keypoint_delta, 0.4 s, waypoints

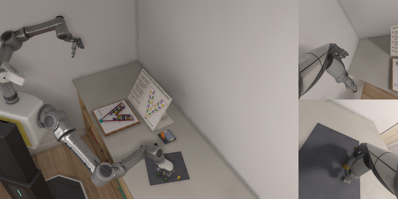R 115 1526 957, -20 98 3, 97 21 -16, 14, tips 16 29 122, 18 73 123, 7 47 80, -10 43 71. L -490 1054 1630, 0 100 0, -29 0 -96, 104, tips 9 10 133, 25 -112 135, 6 -113 135, -11 -113 131. Base. Camera 1547, 1 68 73, 100 -1 0

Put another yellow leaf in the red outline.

R500511500511502498491497502t501508500i500494500m500500500r500500500 L500500500500500500500500500 B500500500
